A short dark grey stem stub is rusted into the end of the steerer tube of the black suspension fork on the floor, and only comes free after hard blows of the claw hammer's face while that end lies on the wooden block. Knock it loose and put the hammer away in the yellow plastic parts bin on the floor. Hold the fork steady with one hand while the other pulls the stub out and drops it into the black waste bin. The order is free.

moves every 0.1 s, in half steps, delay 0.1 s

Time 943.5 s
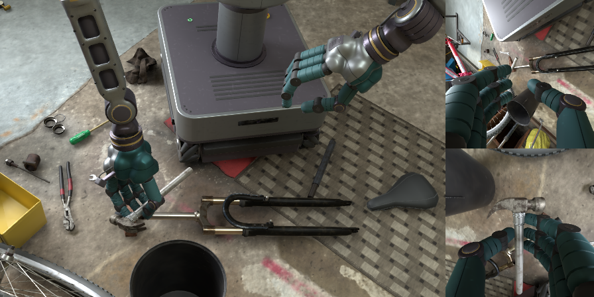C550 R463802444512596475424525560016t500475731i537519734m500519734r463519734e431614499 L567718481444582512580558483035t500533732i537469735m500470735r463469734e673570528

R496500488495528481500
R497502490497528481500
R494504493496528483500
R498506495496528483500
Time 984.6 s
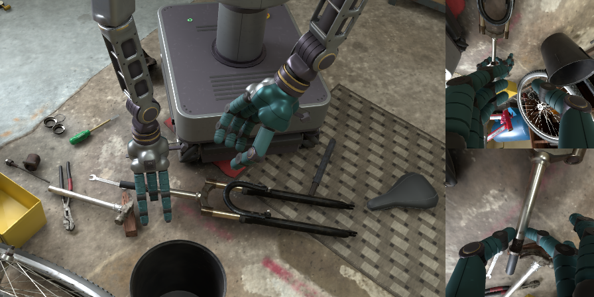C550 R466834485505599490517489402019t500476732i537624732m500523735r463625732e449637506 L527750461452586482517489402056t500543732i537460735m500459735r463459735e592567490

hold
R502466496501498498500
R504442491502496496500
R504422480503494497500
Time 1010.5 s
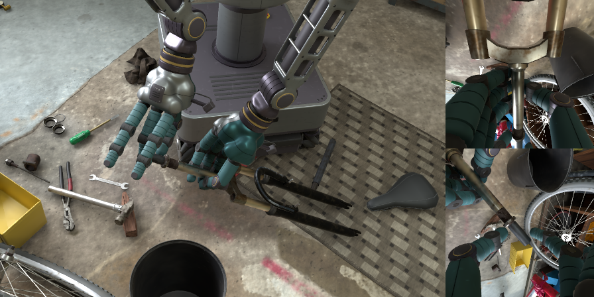C550 R473748453479588458461452421052t500456732i537663707m500537735r463663707e441573481 L508777455452586482517489402000t500511730i537492733m500488734r463495734e585599496

R499500502492512499500t500501500
hold
Rt500503500
R500496500
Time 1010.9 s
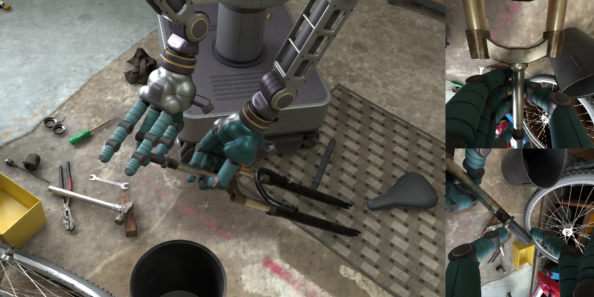C550 R473749453476586456456450426052t500456732i537664707m500537735r463664707e439577482 L508777455452586482517489402000t500511730i537492733m500488734r463495734e585599496

Rt500501500m500497500
Rm500495500
Rm500495500
Rm500495500
Rt500504499m500497499
Rt500510497i500497503m500489496r500495504
Rt500517495i500492507m500479492r500491508
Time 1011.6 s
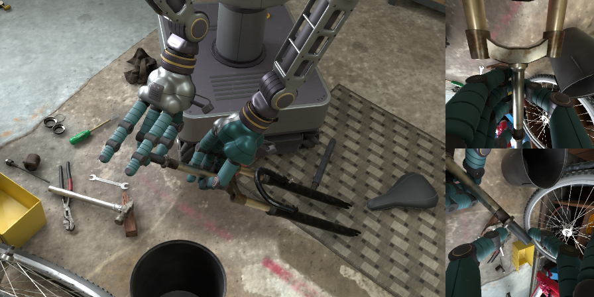C550 R473749453476586456456450426048t500456732i537664707m500532735r463664707e439577482 L508777455452586482517489402000t500511730i537492733m500488734r463495734e585599496

Rt500521494i500488510m500473490r500490508
Ri500489509m500474490r500490508 Lr500508496
Rt500516496i500490508m500474491r500490508
Ri500490507r500489507
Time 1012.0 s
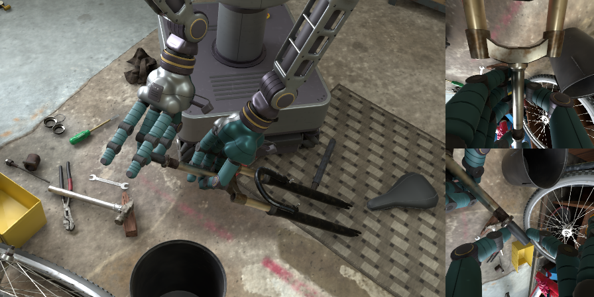C550 R472749453476587456457450425034t500465730i537654716m500527733r463653716e440576482 L508777455452586482517489402000t500511730i537492733m500488734r463495734e586599496

Ri500491506m500474490r500489507
Rr500494504
Ri500493504r500502499
Ri500493504
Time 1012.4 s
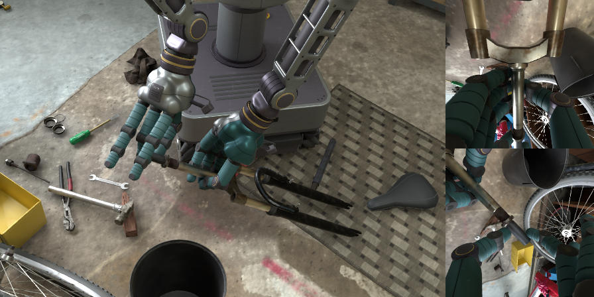C550 R472749453476587456458450425034t500465730i537642724m500527733r463636728e440576482 L508777455452586482517489402000t500511730i537492733m500488734r463495734e585599496

Ri500493504
R502494501i500494503
R500494500i500495503
R496492500i500495502
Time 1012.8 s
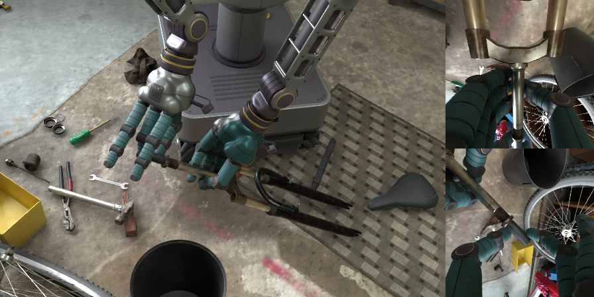C550 R472749453476587456458450424034t500465730i537635728m500527733r463641725e440576482 L508777455452586482517489402000t500511730i537492733m500488734r463495734e585599496

R493490501
R491490501
R489490500i500496502 Li500506498
R489490500i500495502
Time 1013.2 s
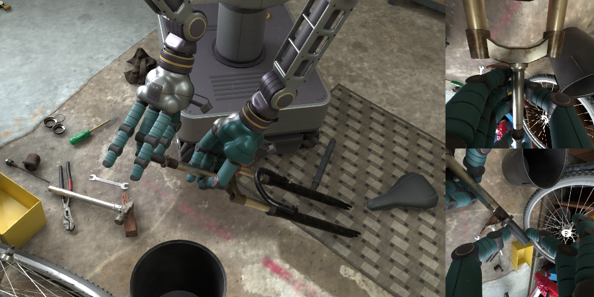C550 R472748453477587456457450424033t500465731i537630730m500526733r463641725e439575482 L507777455452586482517489402000t500511730i537492733m500488734r463495734e585599496

R487488499
hold
hold
hold
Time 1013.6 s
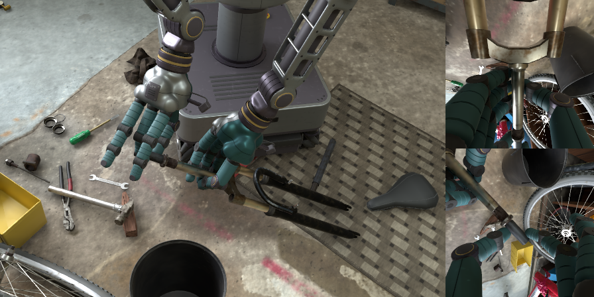C550 R471747453477587456458451424033t500464731i537625732m500525733r463641725e438574482 L507777455452586482517489402000t500511730i537492734m500488734r463495734e585599496

hold
R491492501494510500500
R491490501492514499500
R489490500491514501500
R487488499491514501500
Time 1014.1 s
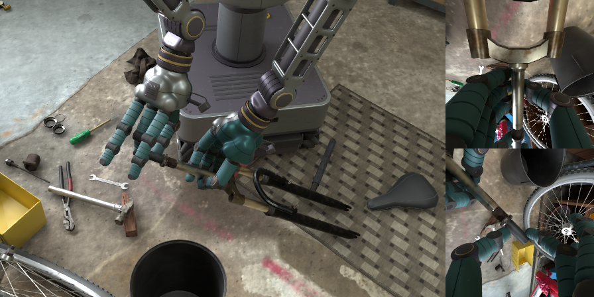C550 R471747453476587456455450426034t500463731i537625732m500525733r463641725e438575482 L507777455452586482517489402000t500511730i537492734m500488734r463495734e585599496

R486488498491514501500
R484488498492514499500e483514510 Lt500485493
R484488496 Li500506497
R484488496
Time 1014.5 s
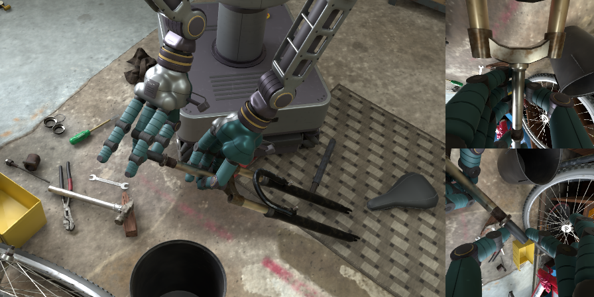C550 R470747453475586455452449429035t500462731i537625732m500525733r463641725e437576483 L506777455452586482517489402000t500511730i537493734m500488734r463495734e585599496

Rt500519494m500477490
hold
hold
R493496497497504503500
R502498496499498502500
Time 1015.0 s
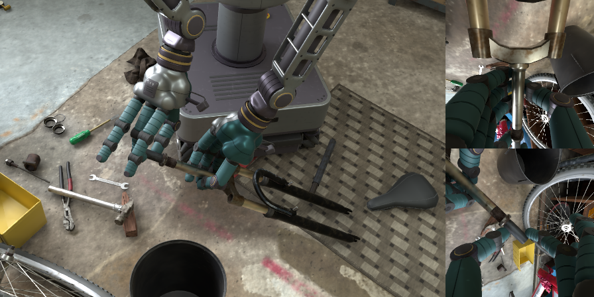C550 R470747453475586455452449429036t500461731i537625732m500525733r463641725e436575483 L506776455452586482517489402000t500511731i537493733m500488734r463495734e585599496

R508500497499496502500 Lm500511496
R512500498500498500500t500514496m500483493
Rt500504499m500494498
Rt500498500m500501500r500501500
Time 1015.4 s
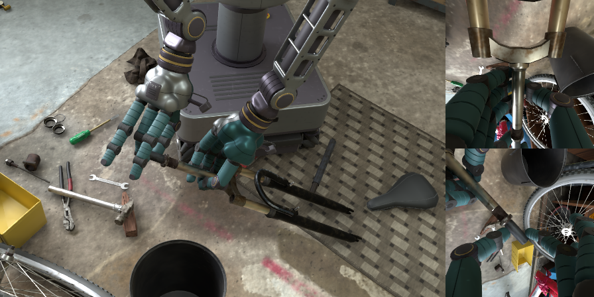C550 R471748453476587456457450425034t500463731i537625732m500525733r463641725e438575482 L508777455452586482517489402000t500511731i537493733m500488735r463495734e585599496

R503496499t500497500m500501500r500501500
Rt500497500m500502500
Rt500497500m500502500
Rt500494500i500507497m500508500r500503498
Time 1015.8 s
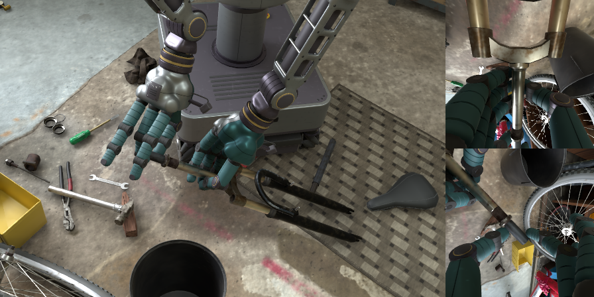C550 R472748453476586456455450426040t500460731i537625732m500527734r463642724e438575482 L508777455452586482517489402000t500511731i537493733m500488735r463495734e586599496

Rt500488501i500522488m500518501r500510493
Rt500487501i500522488m500515501r500508494
Rt500487501i500522486m500509501r500514489
R503494503t500489501i500520485m500504500r500514489
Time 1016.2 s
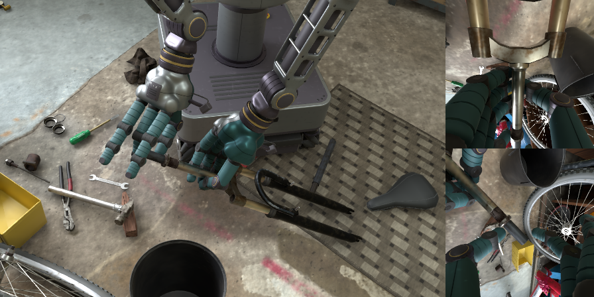C550 R472748453476586456455450426065t500449732i537645722m500543734r463649720e438576482 L508777455452586482517489402000t500511731i537493733m500488735r463495734e585599496

R503484503t500486500i500516488m500508500r500512490 Lr500509496
R506474502i500511491m500513500r500508493 Li500505498
R510466502t500494500m500512500
R516462502t500499500m500508500r500505495e507476494
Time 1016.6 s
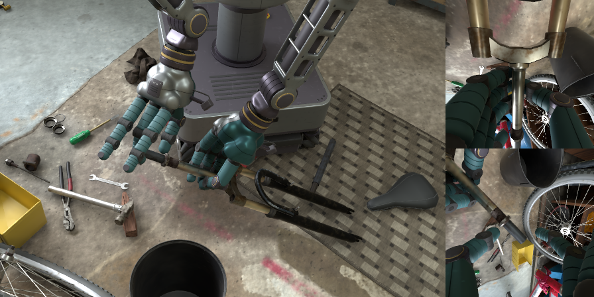C550 R472745453476586455455449426088t500436732i537663708m500552735r463661710e438574482 L508777455452586482517489402000t500511731i537493733m500488735r463495734e585599496

R522460505t500503500i500501499r500503497e507474494
R521462502t500504500r500503497e511480494
R517468501r500505496e511482494
R513478501e509486495
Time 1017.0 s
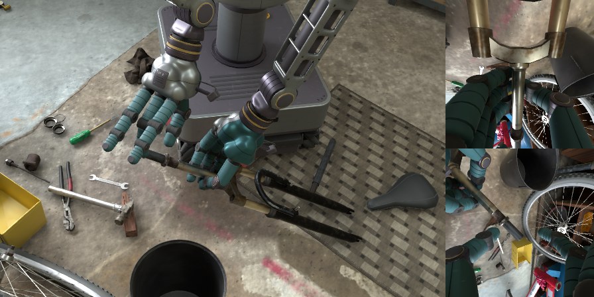C550 R476738454476586455455450426091t500438732i537664707m500557734r463661710e439568481 L508777455452586482517489402000t500511731i537493733m500488735r463495734e585599496

R506486502r500503497e508496497
Re503500499
R501496503
hold
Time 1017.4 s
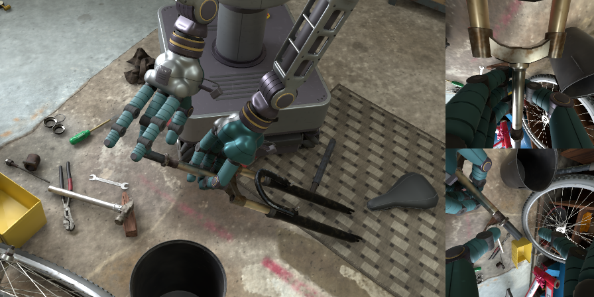C550 R477736454476586456455450426090t500439732i537664707m500557734r463665706e440566481 L508777455452586482517489402000t500511731i537493733m500488735r463495734e585599496

hold
R500488506499498493500t500495500m500506500
R499480508495496485500t500489500m500512500
R495472513493496475500t500484500m500517500
R498470514491496468500t500482500m500518500
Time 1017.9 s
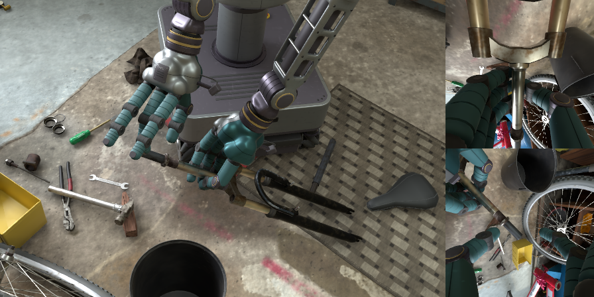C550 R477734454480587454454451426098t500436732i537664707m500562735r463665706e436565482 L508777455452586482517489402000t500511731i537493733m500488735r463495734e585599496

R498470516489494463500t500484500m500515500
R499474517490494461500e373506593
R501482518490494461500e370522607
R502490516488494461500e378534612
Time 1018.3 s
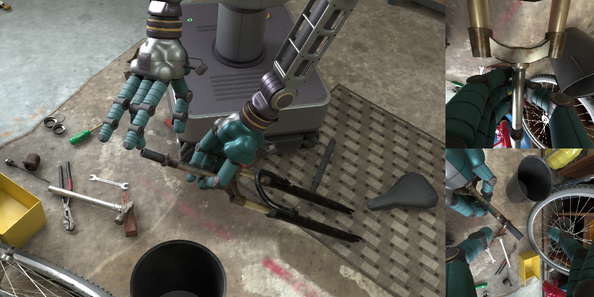C550 R478730457501586450446458427136t500417732i537664707m500581735r463665706e416562495 L508777455452586482517489402000t500511731i537493733m500488735r463495734e585599496

R506500518486494460500e385556623
R506504518486494460500
R506510518486494460500e403582642
R508510516486494460500e418586643
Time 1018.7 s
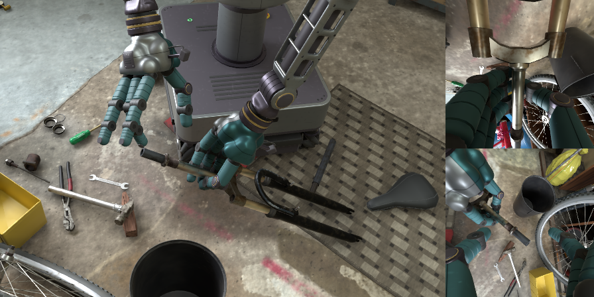C550 R480730460524580445439468428139t500415732i537664707m500582735r463665706e395570516 L508777455452586482517489402000t500511731i537493733m500488735r463495734e585599496

R508510516487494462500e430594649
R508510518488494465500e441608664
R505508515491496470500e458600651
R502506512491498479500e474584626
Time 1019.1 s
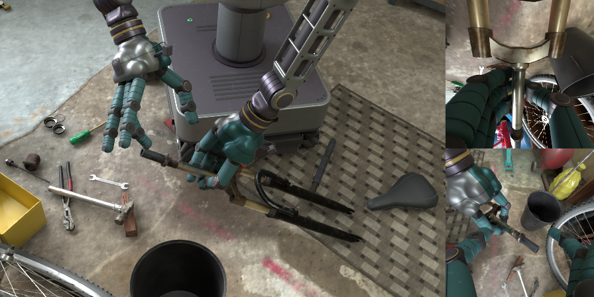C550 R482732462544568441435479427139t500415732i537664707m500582735r463665706e382585541 L508777455452586482517489402000t500511731i537493733m500488735r463495734e585599496

R501502507493500484500e488572603
R504498506495500487500e496568595
R507496505495500487500e500566591
R506500507495500487500e506568585
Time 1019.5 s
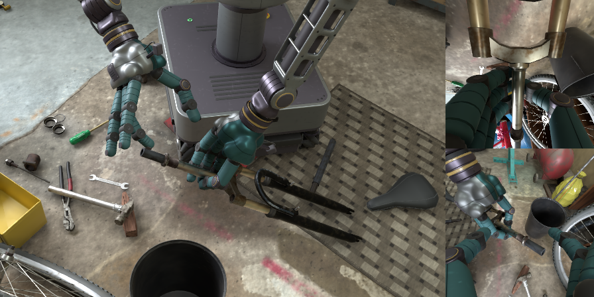C550 R483733464553560440434484426139t500415732i537664707m500582735r463665706e378598561 L508777455452586482517489402000t500511731i537493733m500488735r463495734e586599496

R500508506496500488500e509556562
R500514511496500483500e509512478
R507512514492498477500e513478399
R514510514491496470500
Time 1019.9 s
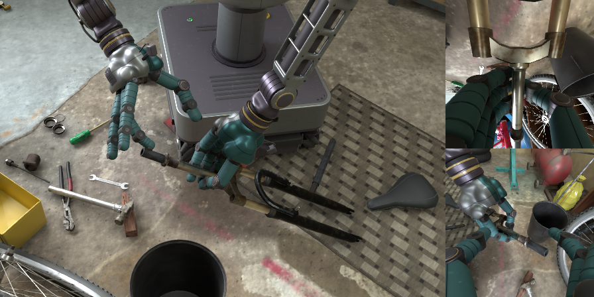C550 R483735465558554439434489426139t500415732i537664707m500582735r463665706e379606570 L508777455452586482517489402000t500511731i537493733m500488735r463495734e586599496

R513512516492494467500
R512514518493494465500
R513514516492494467500
R514514514491494468500
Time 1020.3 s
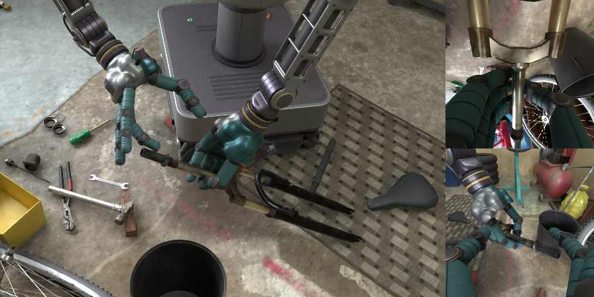C550 R486737467570535438434498425139t500415732i537664707m500582735r463665706e384607553 L508777455452586482517489402000t500511731i537493733m500488735r463495734e585599496

R513512512492496473500
R509508510494498478500e536560495
R508506507496498483500e530550501
R505502504496500490500e522536500
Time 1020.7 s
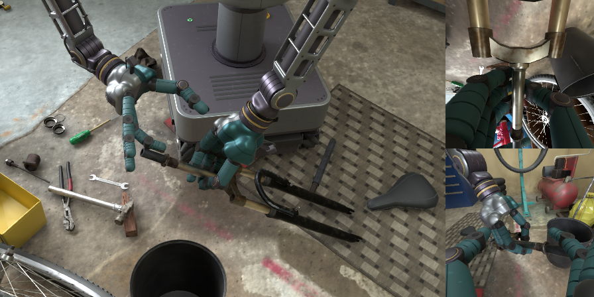C550 R488740470578517439438508422139t500415732i537664707m500582735r463665706e392620549 L508777455452586482517489402000t500511731i537493733m500488735r463495734e585599496

R504500502498500495500
hold
hold
hold
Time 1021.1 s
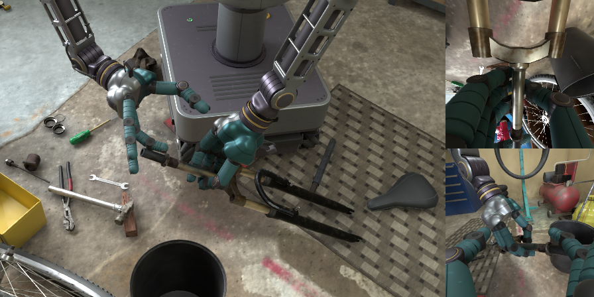C550 R489741470579512440439510422139t500415732i537664707m500582735r463665706e395624549 L508777455452586482517489402000t500511731i537493733m500488735r463495734e585599496

R508502497499500502500
R514508493
R522510494
R524510499
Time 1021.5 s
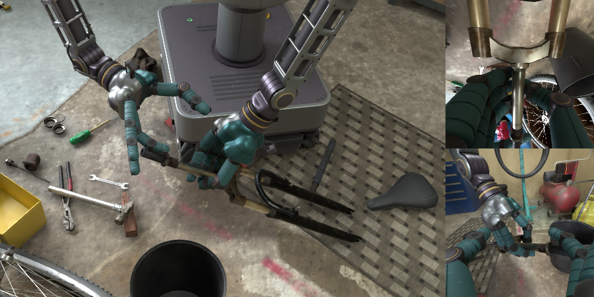C550 R490742470579512440439509421139t500415732i537664707m500582735r463665706e396625548 L508777455452586482517489402000t500511731i537493733m500488735r463495734e586599496

R525510502e513518501
R525510502e514518503
R523508503e513516501
R520506504e512514498
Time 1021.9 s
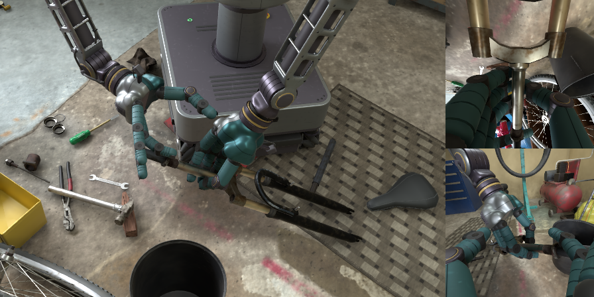C550 R495745469579512440439509421139t500415732i537664707m500582735r463665706e399629548 L508777455452586482517489402000t500511731i537493733m500488735r463495734e586599496

R514504503e507510499
Re504504500
hold
hold
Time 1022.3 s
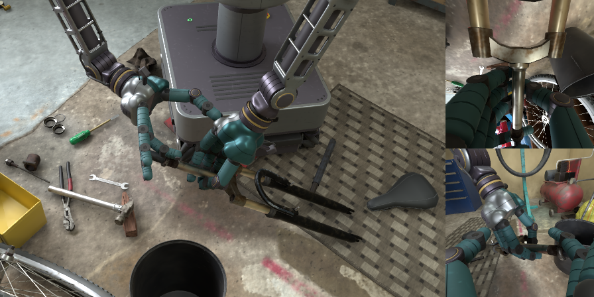C550 R498746470579512440439509422139t500415732i537664707m500582735r463665706e400631548 L508777455452586482517489402000t500511731i537493733m500488735r463495734e586599496

hold
Rt500496500m500504500
Rt500490500m500509500
Rt500486500m500512500
Rt500489500
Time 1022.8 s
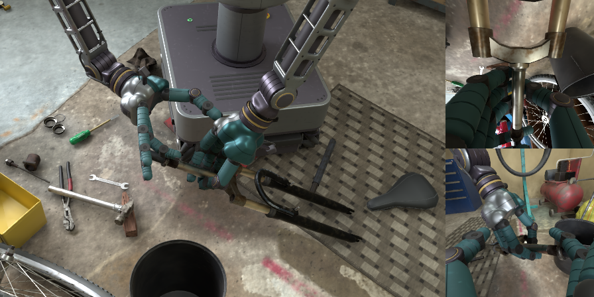C550 R498746470579513440439509422146t500412732i537664707m500586735r463665706e400630548 L508777455452586482517489402000t500511731i537493733m500488735r463495734e586599496

Rm500507500
Rm500505499
Rt500500499m500505499r500499501
hold
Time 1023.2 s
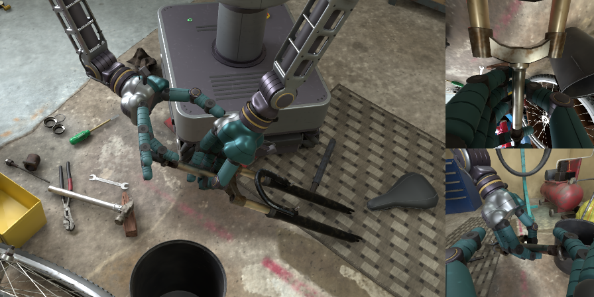C550 R498746470579513440439509422163t500402732i537664707m500594735r463665706e400630548 L508777455452586482517489402000t500511731i537493733m500488735r463495734e586600496

R502496501t500496500m500508499
R504498502t500491500m500515498 Lt500484492
R504498500500498500500t500495500m500511498
R504498500501498503500t500492500m500515498
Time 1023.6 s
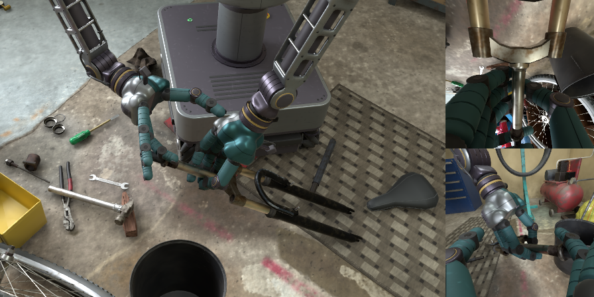C550 R498746470579513440439509422175t500397732i537664707m500600735r463665705e400630548 L508777455452586482517489402000t500511731i537493733m500488735r463495734e586600496

R504498500t500494501m500519497r500497502 Li500506497
Rt500489500m500522496r500497503 Lm500511496
R502496501500498500500t500493500m500519495
Rt500495500r500496504
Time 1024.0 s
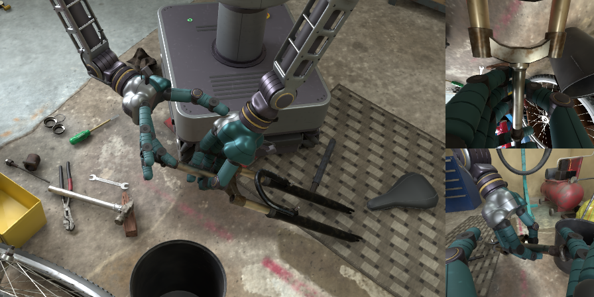C550 R499747470579514440439508422197t500388732i537664707m500613735r463668703e400630548 L507777455452586482517489402000t500511731i537494733m500488735r463495734e586600496

Rt500498500r500495505
Rr500491508
Rr500493506
R500498500499498502500m500510496
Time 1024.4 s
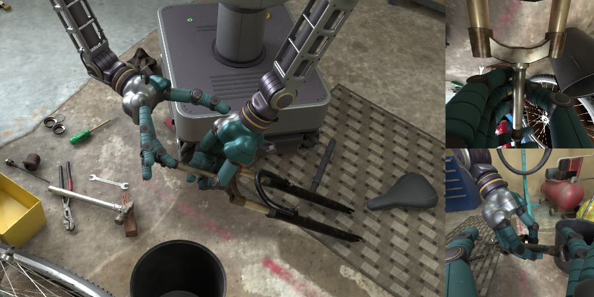C550 R499746470579514440439508421202t500385732i537664707m500615735r463668703e400630548 L508777455452586482517489402000t500511731i537494733m500488735r463495734e586600496

R499502502500498506500r500492507
R500506504500498511500m500509496r500492507
R500508504501496513500m500508496r500492508
R501508503500496515500r500492507
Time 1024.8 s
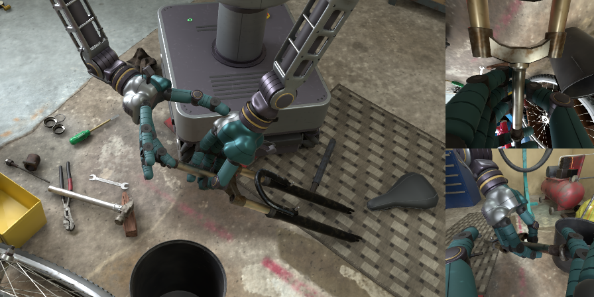C550 R499748471578518440439505421202t500384732i537664707m500615735r463665705e399629548 L508777455452586482517489402000t500511731i537494733m500488735r463495734e586600496

R500508500501496513500m500508495
R502506501500498511500r500493507e494492498
Rr500492507
R503500503502496505500m500518492r500492507
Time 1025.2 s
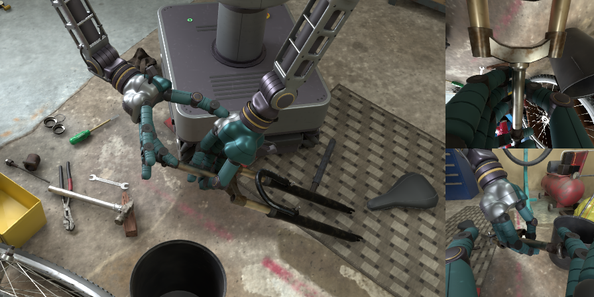C550 R498750470577522440439501421193t500384732i537664707m500606737r463666705e397627548 L508778455452586482517489402000t500511731i537494733m500488735r463495734e586600496

Rm500519492r500493506
Rm500521491r500492507
Rm500523491
Rm500524490r500491507
R504500502m500526490
R501498503m500526489
R497496503501498507500m500527488r500490508
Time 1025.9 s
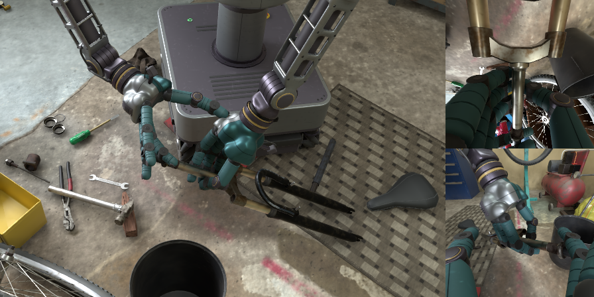C550 R498750471577523441439501421194t500385732i537664707m500607737r463667704e397626548 L508778455452586482517489402000t500511731i537494733m500488735r463495734e586600496

R491494501501496509500m500527488r500490508
R487494499500496511500m500529487r500491507
R485494500m500530487r500492506
R483494499499500513500m500531486r500493505
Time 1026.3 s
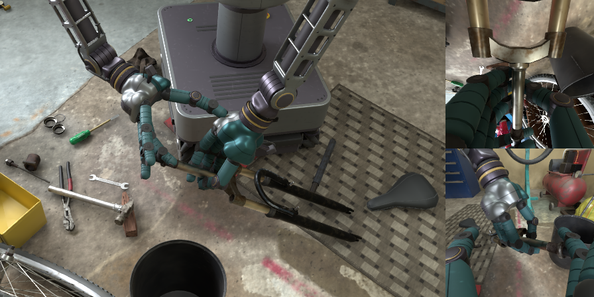C550 R497749471578524442440501420194t500385732i537664707m500607737r463667704e396625547 L507777455452586482517489402000t500511731i537493733m500488735r463495734e585599496

R481492499m500532485r500494505
R479490498m500533485r500494504
R479492498497500514500m500534484r500495503
R482494497497502514500m500535484r500496502e483484515
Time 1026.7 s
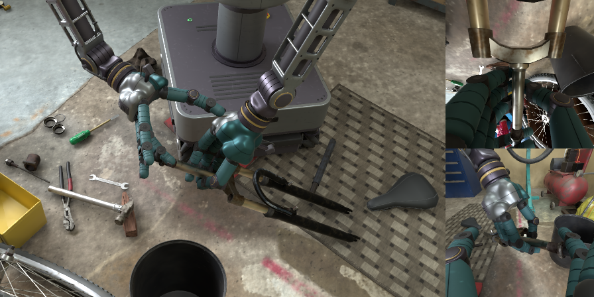C550 R496748471579525444441502419195t500385732i537664707m500608737r463667704e396623545 L506777455452586482517489402000t500511731i537493733m500488735r463495734e585599496

Rm500535483r500497501
Rm500535483r500498501
Rm500535482r500499500
Rm500536482r500500499
Rm500536481r500500498
R483494495r500501497
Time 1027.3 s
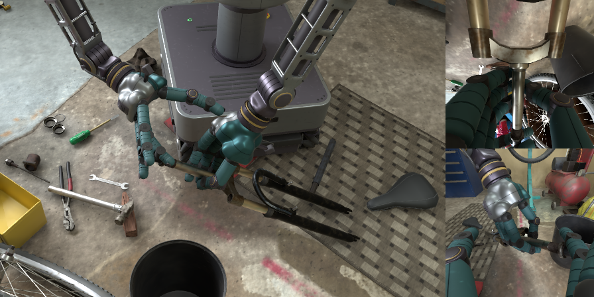C550 R496748471580525445443502418198t500385732i537664707m500611736r463669701e396622545 L506777455452586482517489402000t500511731i537493733m500488735r463495734e585599496

R480494496496506516500m500535481r500501497
R476494495495506517500m500536481r500501497
R472494495494506519500r500501497
R470494494494506519500r500501497
R470494494494506519500r500501497
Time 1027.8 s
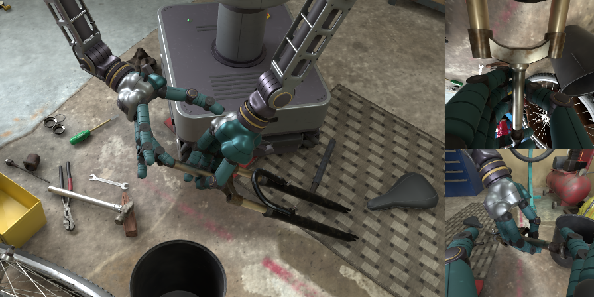C550 R496748471580526445443502418199t500384732i537664707m500612735r463671700e395621544 L505776455452586482517489402000t500511731i537493733m500488735r463495734e585599496

R470494494r500501497
Rr500502497
Rm500536482r500502496
Rr500502496
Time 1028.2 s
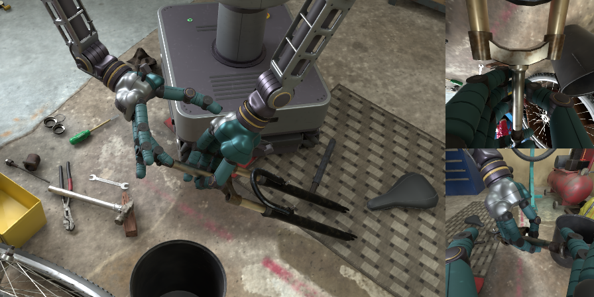C550 R495747471580527447445502417199t500384732i537664707m500612735r463671699e395620543 L505776455452586482517489402000t500511731i537493733m500488735r463495734e584599496

Rr500502496
Rr500502496
Rr500502496
Rm500532483r500502496
R473494493494510521500r500502496
R471494492m500531483r500502496
R469494492493510523500r500502496
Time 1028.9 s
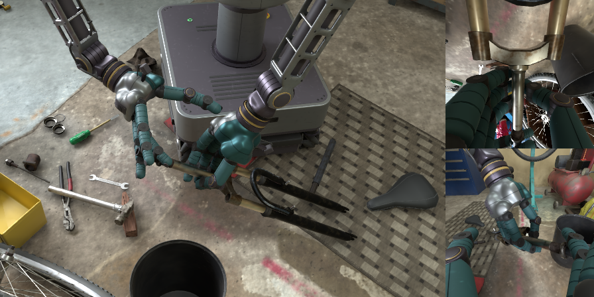C550 R495747472581527447445502417202t500384732i537664707m500615734r463672698e395619542 L505776455452586482517489402000t500511731i537493733m500488735r463495734e584599496

R466496493492510525500m500530484r500502496
R466494493r500502496
R464494492492510525500r500502496
R466494493r500502496
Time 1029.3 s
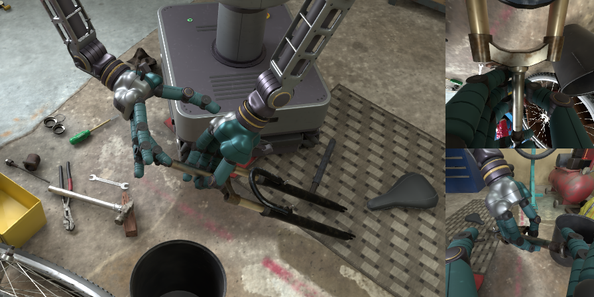C550 R494747472581529448446501416201t500384732i537664707m500613735r463672698e394617542 L505776455451586482517489402000t500511731i537492734m500488735r463495734e584599496

Rm500531484r500502496
R469496492r500503495
Rr500503495
Rm500531484r500503495
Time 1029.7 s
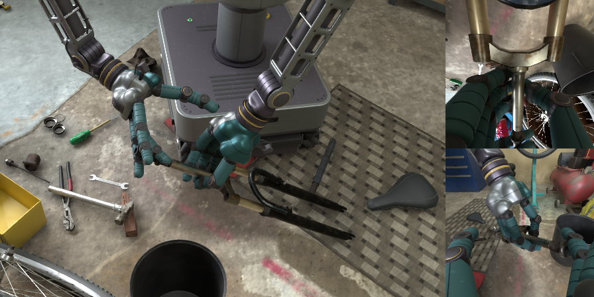C550 R493747472581529449447501415201t500384732i537664707m500613735r463672699e394616540 L505776455451586482518489402000t500511731i537492734m500488735r463495734e584599496

Rr500503495
Rr500503495
Rr500503494
R467496491490514524500r500504494
R463494491r500504494
R461494490489514526500m500531484r500504494
R459492490491514527500m500531484r500504494
